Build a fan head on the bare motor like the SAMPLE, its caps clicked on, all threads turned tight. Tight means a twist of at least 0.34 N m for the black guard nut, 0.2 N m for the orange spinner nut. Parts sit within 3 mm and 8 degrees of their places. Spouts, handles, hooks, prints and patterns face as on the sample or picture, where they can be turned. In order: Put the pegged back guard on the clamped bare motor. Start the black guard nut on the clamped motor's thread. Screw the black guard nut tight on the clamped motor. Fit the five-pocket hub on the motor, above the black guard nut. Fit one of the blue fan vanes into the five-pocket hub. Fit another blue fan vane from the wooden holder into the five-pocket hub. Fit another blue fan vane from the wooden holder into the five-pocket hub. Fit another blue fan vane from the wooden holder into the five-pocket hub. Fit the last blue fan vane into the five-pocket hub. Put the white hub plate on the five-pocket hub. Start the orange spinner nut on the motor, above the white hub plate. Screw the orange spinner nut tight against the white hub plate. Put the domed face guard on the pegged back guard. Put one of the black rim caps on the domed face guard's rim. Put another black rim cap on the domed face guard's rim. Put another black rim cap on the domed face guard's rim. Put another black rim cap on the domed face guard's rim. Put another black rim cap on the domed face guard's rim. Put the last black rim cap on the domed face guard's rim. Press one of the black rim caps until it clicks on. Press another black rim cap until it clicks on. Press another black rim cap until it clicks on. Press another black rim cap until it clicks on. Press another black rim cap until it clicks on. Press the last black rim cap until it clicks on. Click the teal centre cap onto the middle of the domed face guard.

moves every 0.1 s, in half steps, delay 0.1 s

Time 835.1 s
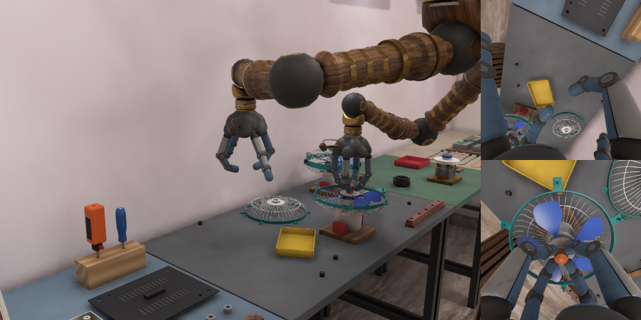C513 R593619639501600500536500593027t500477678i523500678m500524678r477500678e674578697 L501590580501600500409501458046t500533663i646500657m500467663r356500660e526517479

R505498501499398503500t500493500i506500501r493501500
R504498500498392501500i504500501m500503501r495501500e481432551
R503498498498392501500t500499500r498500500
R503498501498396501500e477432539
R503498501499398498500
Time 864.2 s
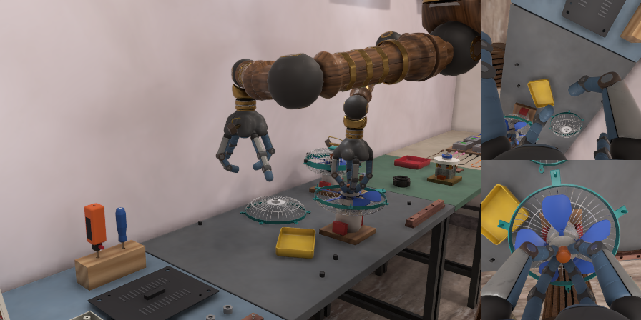C513 R593621638500600500600500495017t500481679i527505679m499518678r488498675e643500715 L501590580501600501409501458046t500533663i646500657m500467663r356500660e526517479

R505498513t500519488i471495483m504477484r521504485
Rt500507496i491496496m504492495r509504495
Rt500499500i505496502m504502501r501503500
Rt500499500i506496502m504503501r501503500
Rt500499499i506496501m504503500r501503499
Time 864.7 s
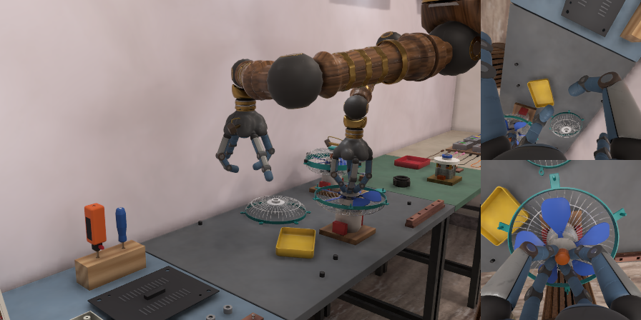C513 R593621639499600500600501495017t500479679i522512678m489516677r484492676e644500716 L501590580501600500409501458046t500533663i646500657m500467663r356500660e526517479

Rt500499499i505498500m504503500r501503499
Rt500495499i506498500m504506500r497504499
Rt500493500i505495501m505509501r491505500
Rt500494500i502494500m506510501r490506500
Rt500498500i499495500m505505501r490507501
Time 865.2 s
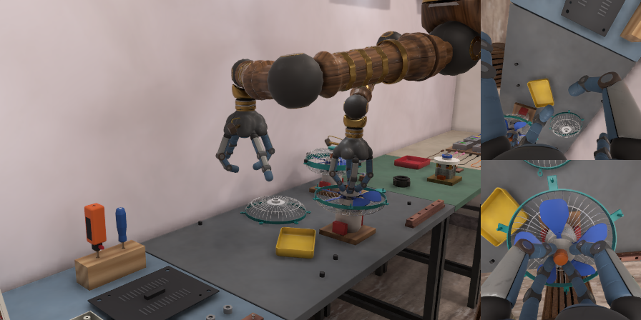C513 R593621640499600500600501494034t500472679i531505679m496526678r476495677e644500716 L501590580501600500409501458046t500533663i646500657m500467663r356500660e526517479

R504500500500500500500i498497500r495505502
R502504499i498498500r500502501
R502510499r502500501
Rr502499500
R504506500i500499500r500499500
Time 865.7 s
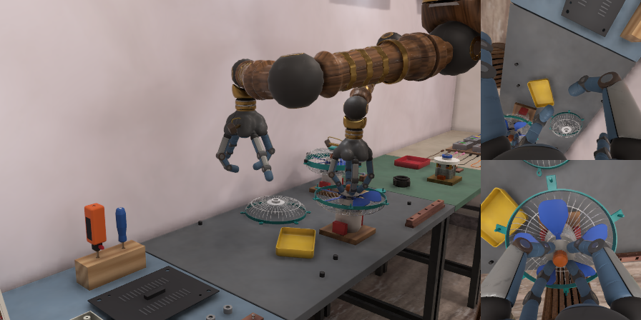C513 R593622640499600500600501495038t500471678i528501678m500529678r471501678e644500716 L501590580501600500409501458046t500533663i646500657m500467663r356500660e526517479

Rt500504499i495499498m500495498r504499498
Rt500507497i490499496m500490496r509499496
Rt500507497i489500495m500489495r511500495
R504496500i494500498m500494498r506500498
R504488500t500500501i498500500m500499500r502500500
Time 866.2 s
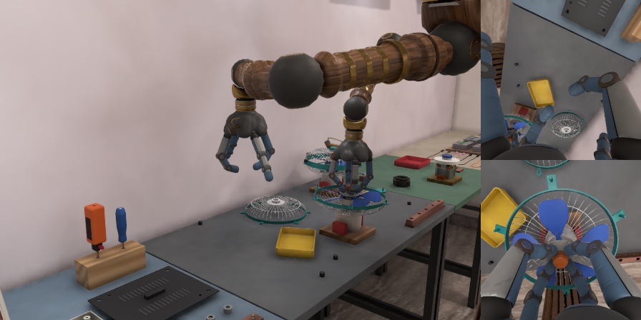C513 R593622640499600500600501495026t500477676i522500676m500522675r477500676e644501716 L501590580501600500409501458046t500533663i646500657m500467663r356500660e526517479

R504488500t500498501i502500501m500503501r498500501
Rt500496502i505500502m500506503r495500502
Rm500505502
R503498501r498500501
Rt500501501i499500501m500499501r501500501
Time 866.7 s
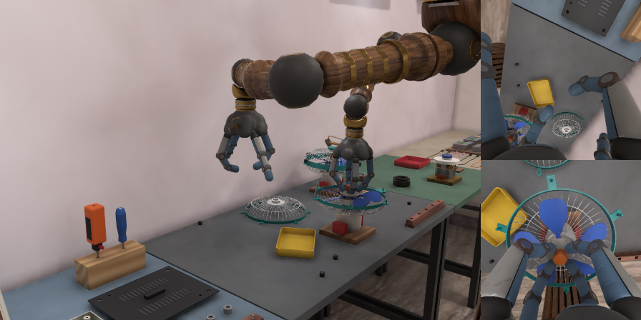C513 R594621640499600500600501494035t500473679i527500678m500528678r472500678e644500716 L501590580501600500409501458046t500533663i646500657m500467663r356500660e526517479

Rt500505500i496500500m500496500r504500500
Ri495500500m500496500r504500500
R503498501500502500500t500506500i495500500m500495500r505500500
Rt500500499i495500500m500496500r505500500
Rt500499499i499500500m500495500r500501500
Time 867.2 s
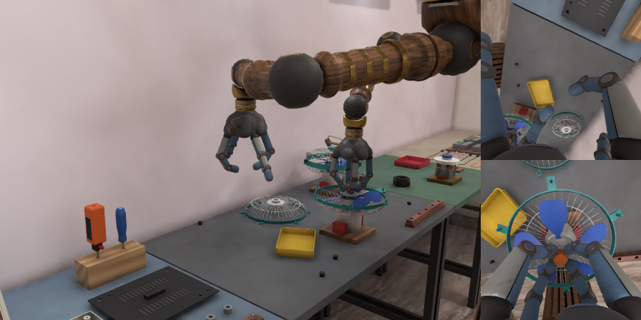C513 R593620640499600500600501494027t500477680i522500680m500523679r476500680e644500716 L501590580501600500409501458046t500533663i646500657m500467663r356500660e526517479

R504500500500504500500t500506498i495500497m500495498r505500497
R504500500500532500500t500515493i483500490m500485491r517500490
R503500501500564500500t500522489i472501483m500475484r528500483
R503500501500584500500t500523486i469501480m500471480r532499480e511528507
R504498500500594500500t500522487m499471481r531498481
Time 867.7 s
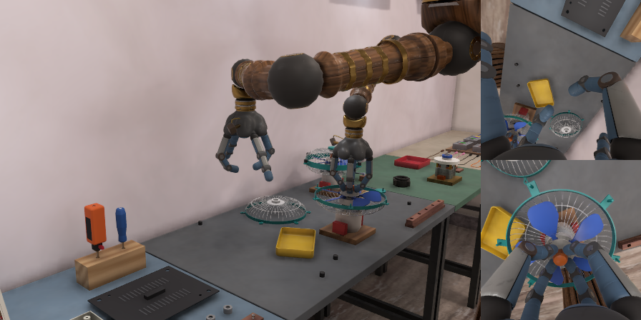C513 R593621640500600500589500454022t500479678i520500678m501521678r478501678e646504717 L501590580501600500409501458046t500533663i646500657m500467663r356500660e526517479

R504498500500596500500
R503498501500596500500m498471481
R503498501500598500500e514538504
R503498501500600500500
R503498501502600499500t500521488i470502481m496471481r530496482
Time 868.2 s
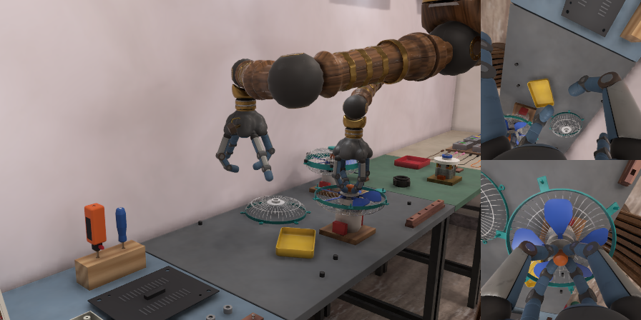C513 R593621640500600500526500403022t500480678i520499678m502521678r479502678e650513719 L501590580501600500409501458046t500533663i646500657m500467663r356500660e526517479

R504498502502600499500e514542501
R505498501500602500500m494471481r529494482
R505498501500602500500i469504480m493470480r528492482e521548500
R505498501500602500500
R504498500501598502500i469507480m490470480r528490482e517544497
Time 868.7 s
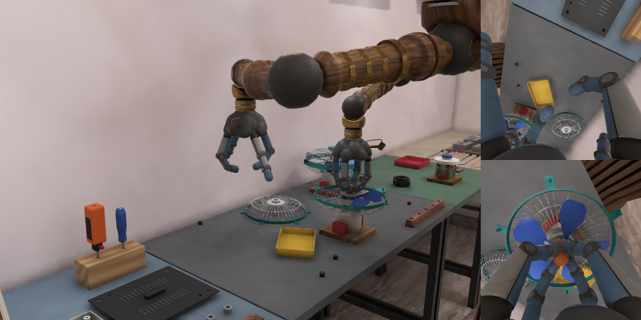C513 R593621640501600500429501429020t500481678i520496678m506521678r480505677e657528719 L501590580501600500409501458046t500533663i646500657m500467663r356500660e526516479

R504498500501586502500r527488482
R504498500500568500500i470510480m487471481r527486482
R504498500500538500500t501519488i470512480m485471481r527484482
Rt501519488i470514480r526482482
Rt501519488i471515480m483471481r526481482
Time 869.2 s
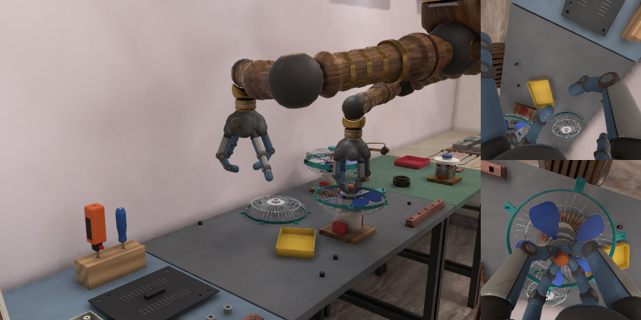C513 R593621640501600500405501470020t500481678i520495678m508520677r481507677e660535718 L501590580501600500409501458046t500533663i646500657m500467663r356500660e526517479

Rt501519489m482471481r526480482
Rt501513493i479508488m490479488r519487489 L505500504
R504496500t500503499i495503498m497495498r505497498 L508506518
R504494500t500499500i501500500m500501500r499500500 L513514539498502501500
Rt500499500i501501500m499501500 L521526567e471514566
R503490501t500498499i502501499m499501499r498499499 L528536590500504500500e468522584
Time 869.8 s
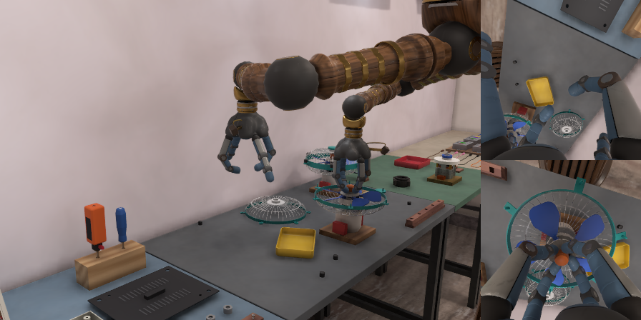C513 R593621640501600500404501471023t500479679i521494678m509522678r479509678e660535718 L503592586501600500409501458046t500533663i646500657m500467663r356500660e524518482

R503480501t500498499i502501499m499501499r498499499 L531542605e468530600
R505460504t500494500i506502500m497505500r494497500 L534544610501504502500e471528605
R510430513i507504501m495506500r493495501 L534544612501504502500
R519408528t500496501i505504501m493504501r495494502e521444525 L534544612501504502500
R532408551e548440534 L535544611503504501500
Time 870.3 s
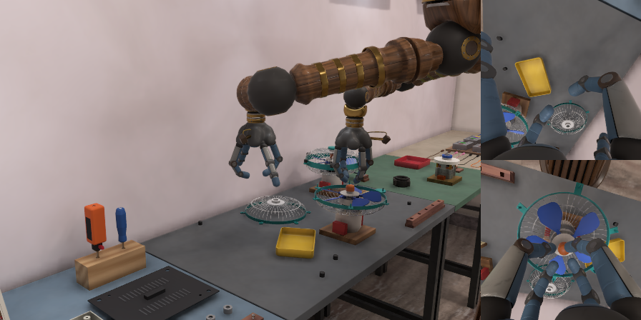C513 R595609642500600500404500471035t500473678i528497678m505528678r473504678e661530720 L511605615501600499408501461046t500533663i646500657m500467663r356500660e517524509

R545420573t500499500i500502500e577444541 L535544611503504501500
R554442591t500499500m499500500r500498500e600452541 L535544611501504502500
R558462603 L534544612501504502500
R561482608 L533544611504504502500
R563492607 L531544612504504502500e524522616
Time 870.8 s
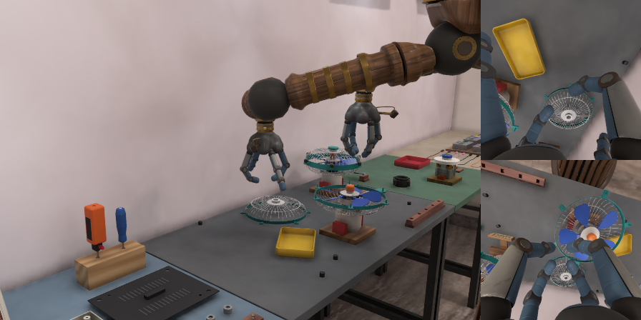C513 R607593665500600500404500471038t500472679i529500679m501529679r472500679e683516730 L520618646502600499406501465046t500533663i646500657m500467663r356500660e517532540

R563496607 L531546612501506502500e531518621
R563496607 L530546610e540522620
R560498606 L532546609504504502500e547522616
R560496606 L530548606504504502500e555518614
R560496606 L524550597e561520608
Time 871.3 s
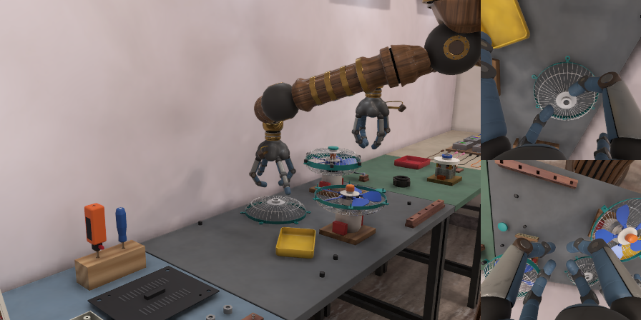C513 R626592698500600500404500471038t500471679i529500679m501529679r472500679e724511731 L529633679501600499405501469046t500533663i646500657m500467663r356500660e529539578

R561496603 L522548580503502501500e561520592
R559494604 L513540550
R559494604e565486480 L505528525504502502500
R558494603e556486481 L499512505
R558494603e545488483
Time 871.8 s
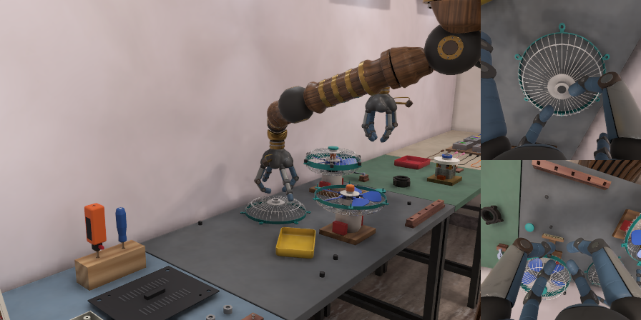C513 R641591724500600499404500471038t500471679i529500679m501529679r472500679e742508727 L533643692501600499404500471046t500533663i646500657m500467663r356500660e539542592

R559494604e539490484
R558496603e531494486
R555496598e522500490
R549496583e517496493
R533496557
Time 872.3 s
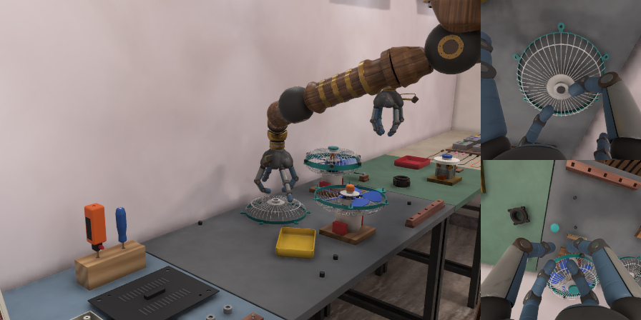C513 R657591753500600499404500471038t500471679i529500679m501529679r472500679e754505721 L532642692500600500404500471046t500533663i646500657m500467663r356500660e539542592

R519494533
R507494512
R503498501
hold
hold
hold
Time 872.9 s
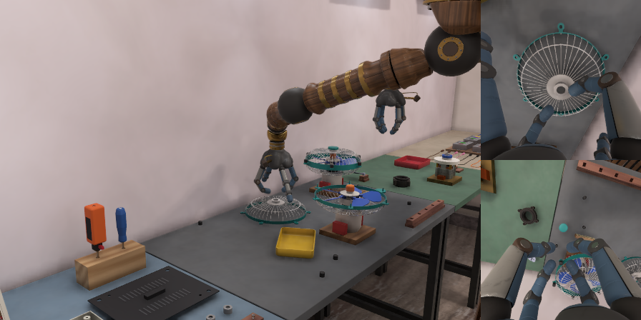C513 R660590760501600500404500471038t500471679i529500679m501529679r472500679e756504720 L532642692500600500404500471046t500533663i646500657m500467663r356500660e539543591

hold
R497496495 L500498496
R496496493 L499498494
hold
hold
L501498497
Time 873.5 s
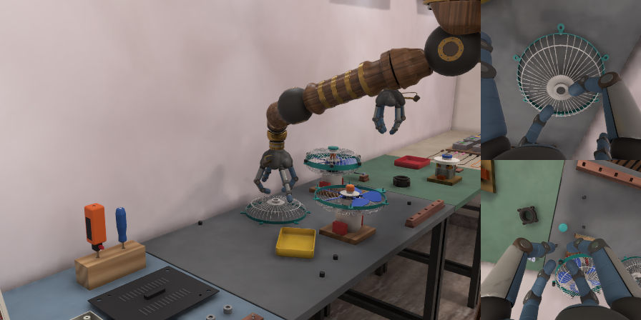C513 R660590759501600500404501471038t500471679i529500679m501529679r472500679e756504721 L532643692500600500404500471046t500533663i646500657m500467663r356500660e538543591

hold
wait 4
Rt500502500i499500500m499499500r501500500 L501508497e515498514
Rt500505498i492500497m499492497r508500497 L500522496
Rt500501500i498500500m500498500r502500500 L500534496
Rt500503499i496500498m500496498r504500498 L501540495
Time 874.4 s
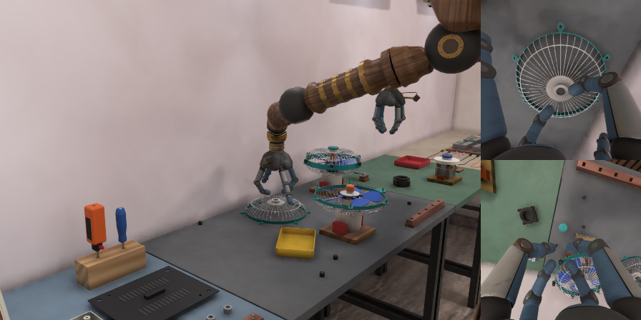C513 R660590759501600500404501471033t500474678i527500678m500527678r474500678e756504721 L532645692501600500404501471046t500533663i646500657m500467663r356500660e540543592

Rt500510495i486500493m500486493r514500493 L501530497
Rt500499500i500500501m500501500r500500501 L501520497
Rt500504498i492500497m500492497r508500497 L501508497
Rt500495504i507500505m500507505r492500505
Rt500501500i497500499m500498500r503500499
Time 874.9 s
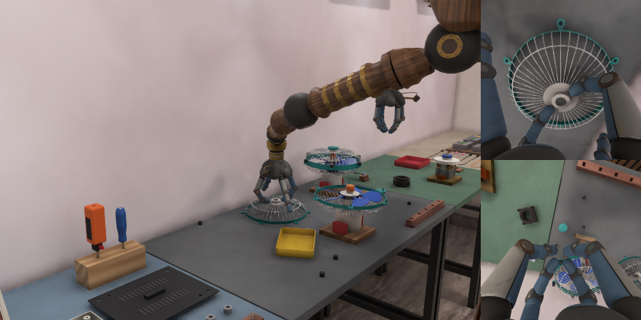C513 R660590759501600500404501471020t500479676i518500675m500518675r483500675e756504721 L532652692501600500404500471046t500533663i646500657m500467663r356500660e543547593

Rt500509496i487500493m500488494r512500493
Rt500498501i505500502m500504502r495500502 Lt500499500m500503500r498500498
Rt500495503 Lt500496500m500505500
Lm500505500
Lt500496500m500505500
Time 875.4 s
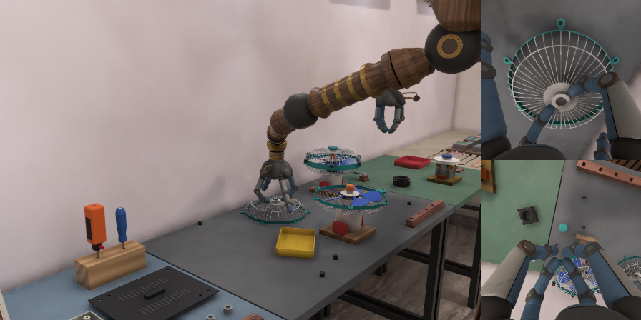C513 R660590759501600500404501471023t500478678i520500677m500520677r480500677e756504721 L532652692500600500404500471042t500531663i646500657m500470663r357500660e543547593

Lt500494500m500505500
Lm500505500
Lt500495500m500505500
Lt500499499m500502498
Lt500498497i496500504m500505496r499500499
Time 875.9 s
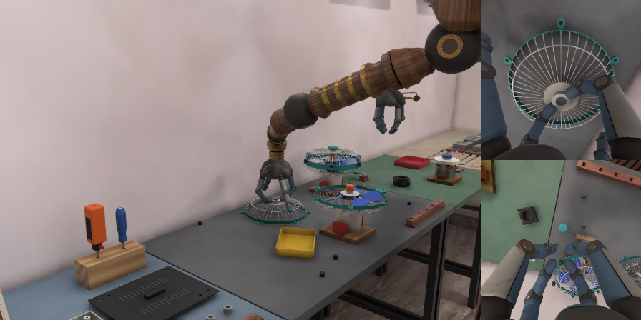C513 R660590759501600500404501471029t500475679i525500679m500524679r475500679e756504721 L532652692500600500404500471029t500524664i646500657m500475664r357500661e543547593

Lt500497496i492500506m500506495r504500504
Li492500506r508500506
L500490496t500496498i492500506r509500507
L500478496i492500506r508500506
L501454497i492500505r508500505
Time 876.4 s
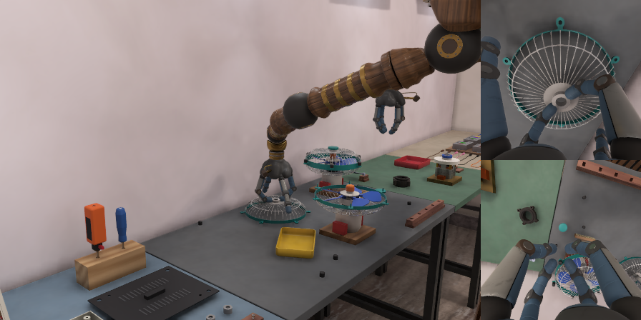C513 R660590759501600500404501471029t500475679i525500679m500524679r475500679e756504721 L532652692500600500404500471028t500524662i636500665m500476662r365500667e543547593

L501428497i492500505r504500502e482466497
L501402497i492500505r503500502e474452495
L503386494i492500505m500506497r506500503e470446492
L512380488499498498500i492500504e471450487
L523382480499496498500i491500504r504500502e471450482
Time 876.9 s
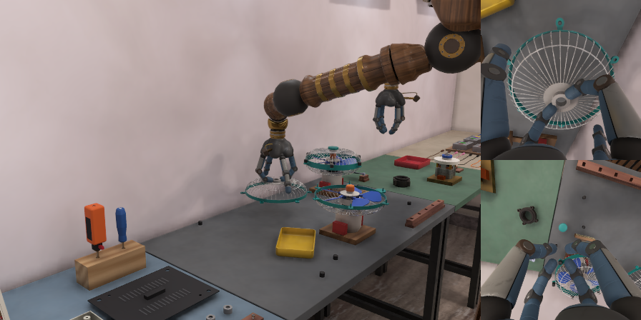C513 R660590759501600500404501471029t500475679i525500679m500524679r475500679e756504721 L532628691500600500404500471028t500524662i623500673m500476662r375500673e535537589

L542394464499494498500r504500502e470458473
L557408448499492498500i496500502r505500502e471468466
L573432434499492498500e474482460
L585456424499490498500e480500458
L592478420498488497500r503500501e486510460
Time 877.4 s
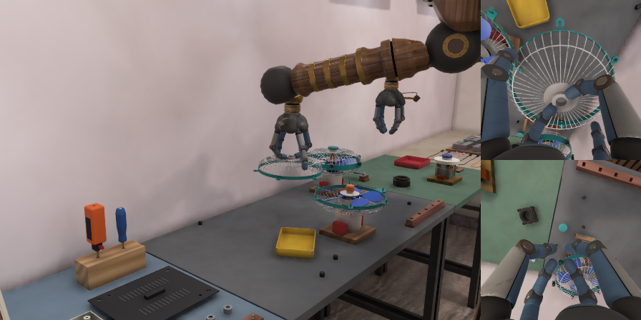C513 R660590759501600500404500471029t500475679i525500679m500524679r475500679e756504721 L547604679499600501407500464028t500524662i616500677m500476662r382500676e525527577

L593492418498488497500e490518464
L593498418496488498500e493520469
L596498418496488498500e497522476
L596498418498488497500e501526478
L596500418499488498500e503528482
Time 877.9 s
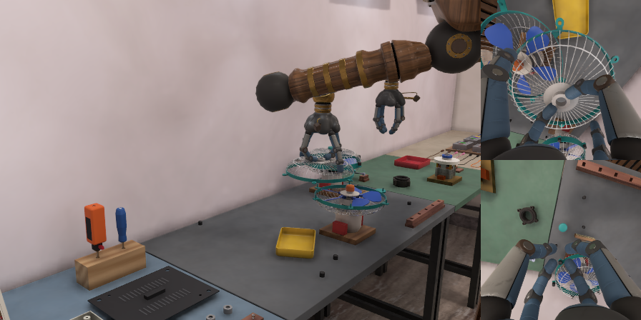C513 R660590759501600500404501471029t500475679i525500679m500524679r475500679e756504721 L572602658500600501411500454028t500524662i615500677m500476662r385500677e522531566

L590498424499488498500e506526490
L580498430496490498500e505520497
L559500447496492498500e505516501
L538500466
L518500483499498498500
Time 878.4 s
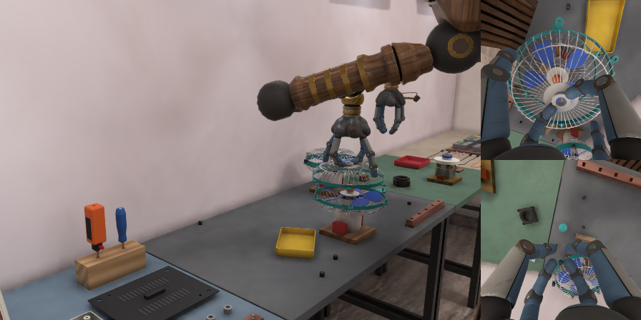C513 R660590759501600500404501471029t500475679i525500679m500524679r475500679e756504721 L592601640500600501416500445028t500524662i615500677m500476662r385500677e523537562

L508500493
hold
L501498497
hold
hold
hold
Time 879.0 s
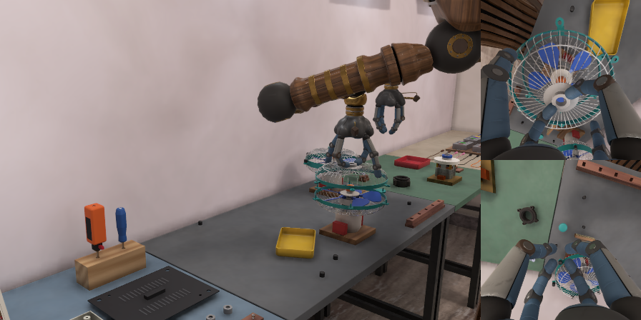C513 R660590759501600500404501471029t500475679i525500679m500524679r475500679e756504721 L593602639501600500417501445028t500524662i615500677m500476662r385500677e523537562

hold
L501514497
L499530498500502500500
L499544498
L499548498500502500500
L501540497
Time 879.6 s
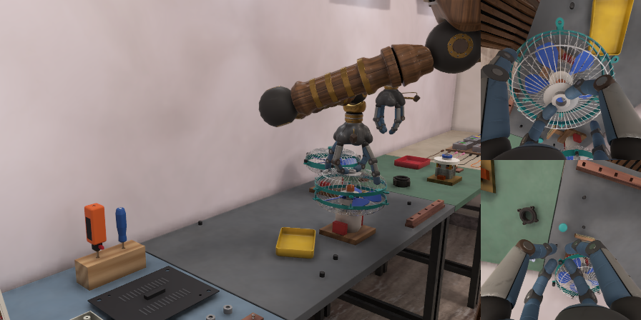C513 R660590759501600500404501471029t500475679i525500679m500524679r475500679e756504721 L593611640501600499416501446028t500524662i615500677m500476662r385500677e524542561

L501526497
L500520496
L501518497
hold
L501502497
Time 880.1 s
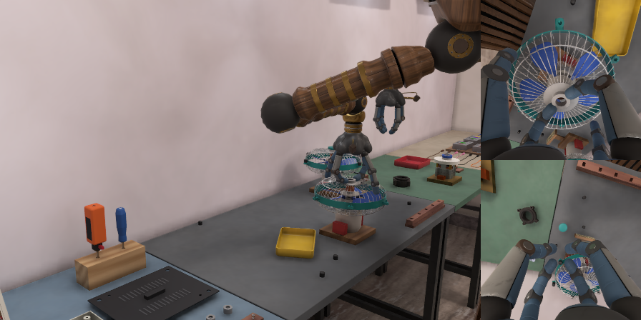C513 R660590759501600500404501471029t500475679i525500679m500524679r475500679e756504721 L593616640501600500416501446028t500524662i615500677m500476662r385500677e525544560

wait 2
Rm500494499
Rm500488494
Rm500488494
Rm500488493
Rm500489493
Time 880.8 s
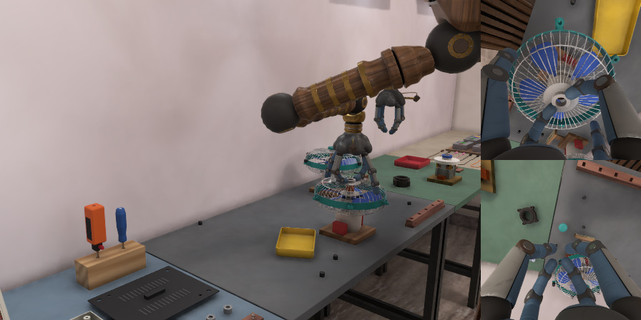C513 R660590759501600500404501471016t500475679i525500679m500511673r475500679e756504721 L593616640501600500416501446028t500524662i615500677m500476662r385500677e525544560

Rm500489492
Rm500489492
Rm500490492
Rm500490491
Rm500491491
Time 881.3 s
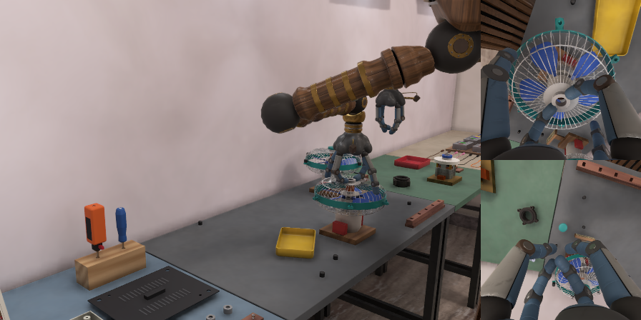C513 R660590759501600500404501471000t500476679i525500679m500495660r475500679e756504721 L593616640501600500416501446028t500524662i615500677m500476662r385500677e525544560

Rm500491491
Rm500491490
Rm500489486 Lt500498499m500504498
Rm500490486 Lt500499500m500502500
Rm500490485 Lt500501500m500499500
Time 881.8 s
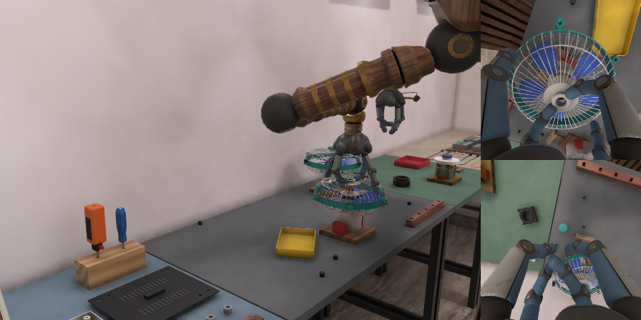C513 R660590759501600500404501471000t500476679i525500679m500481645r475500679e756504721 L593616640501600500416501446028t500524662i615500677m500476662r385500677e525544560

Rm500493487 Lt500502500
Rm500496490 Lt500502500m500498500
Rm500498492 Lt500503500m500497500
Rm500499493 Lt500506501i506500497m500493501r494500497
Rm500500494 Lt500507501i518500491m500492501r482500491
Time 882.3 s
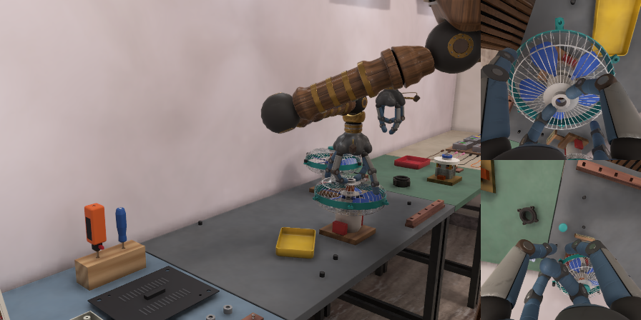C513 R660590759501600500404501471000t500476679i525500679m500473626r475500679e756504721 L593616640501600500416501446035t500528661i617500676m501473662r384500676e525544560

Rm500500494 Lt500507502i520500488m499492502r480500489
Rm500501494 Lt500506502i519500488m499494502r481500488
R501500497m500501494 L500498496t500503502i515500488m499497502r485500488
R499512503500500504500m500501494 L501490497t500499500i509500493m500503499r491500493
R495528512499502510500m500501495 L498478492t500494497i499500500m500510495r500500499e494484501
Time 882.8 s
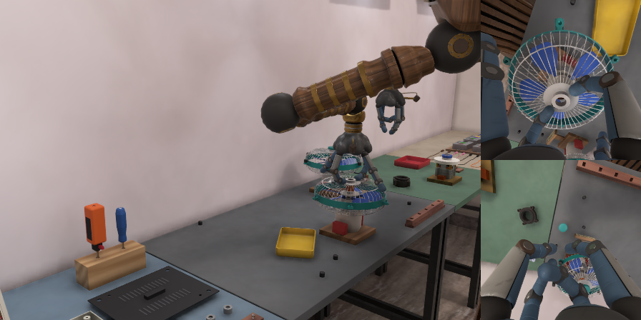C513 R660591759500600500404500471000t500476679i525500679m500473617r475500679e756504721 L593616640501600500416501446048t500534663i642500661m500467663r358500661e525544560

R495552526495504519500 L486464471t500490495i496500504m500516491r504500503
R492574537495506526500 L466454446i493500505m500512494r507500506
R489592544494508534500e510598478 L450458418t500504503i505500496m500492505r494500495
R486600548493508536500e502604476 L439466399500500500500i509500492r492500494
R483604547495506535500e489610474 L432472392
